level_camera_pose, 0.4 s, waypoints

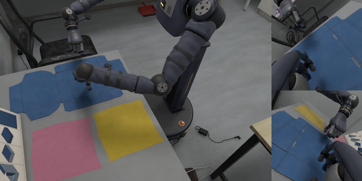R -264 777 896, 10 97 -24, 35 -26 -90, 22, tips 17 21 106, 17 73 108, 6 43 74, -10 40 66, -21 39 60. L -199 788 681, 0 100 0, 42 0 -91, 21, tips 16 -22 106, 17 -72 108, 6 -44 74, -10 -40 66, -21 -39 59. Base. Camera 1633, 4 77 64, 100 -6 0
R434694474510597476535474410022t500500500i500500500m500500500r500500500l500500500 L450697420500600500542500409021t500500500i500500500m500500500r500500500l500500500 B500500500

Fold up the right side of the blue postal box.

R434695474510597476538474411022i499499499m500501500r500500501l500501500 L450698420500600500539500408022i499499499
